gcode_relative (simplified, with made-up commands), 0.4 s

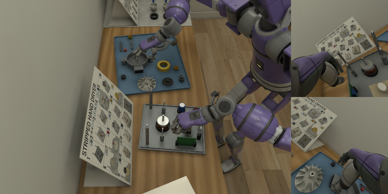R 483 -333 115, 20 -3 -98, 94 -28 20, 67, tips 15 6 125, 24 88 126, 7 88 126, -10 40 66. L 548 121 133, 24 -9 -97, -91 33 -26, 12, tips 15 -33 124, 23 -60 125, 6 -60 126, -10 -40 66. Base. Camera 905 560 1027, -27 -57 -78, -90 44 -1

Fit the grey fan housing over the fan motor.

T1 G91 G1 X0.2 Y-37.5 Z-6.6 A1.3 B4.2 C-10.6 S85.1
T1 M100 (thumb) -0.1 -7.0 0.1
T1 M100 (index) 0.1 7.4 0.1
T1 M100 (middle) 0.0 7.2 0.1
T2 G91 G1 X0.0 Y0.0 Z0.0 A0.0 B0.0 C0.0 S11.8
